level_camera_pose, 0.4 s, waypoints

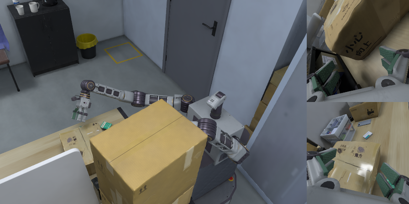R -432 1257 1150, -22 64 -74, -50 57 65, 112. L -170 1403 992, -69 61 -39, -9 46 88, 112. Camera 1468, 2 68 73, 100 -3 0
R392814537478564426450557565112 L457851498431561461491546588112

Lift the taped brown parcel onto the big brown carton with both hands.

R390822537477564426450557565112
